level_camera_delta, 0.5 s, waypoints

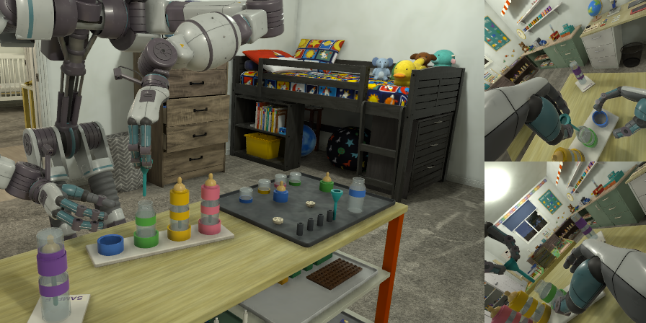R -320 411 983, 97 24 8, 8 1 -100, 73, tips 21 11 153, 30 104 154, 6 104 155. L -224 278 994, -1 100 0, -6 0 100, 24, tips 22 -36 153, 30 -79 154, 6 -82 154. Base. Camera 509, 1 27 96, 100 -4 0

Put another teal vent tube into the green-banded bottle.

R500500500500500500501t500501500i500500500m500500500 L500531501500500500485t502479493i499514495m501509497 B500500500
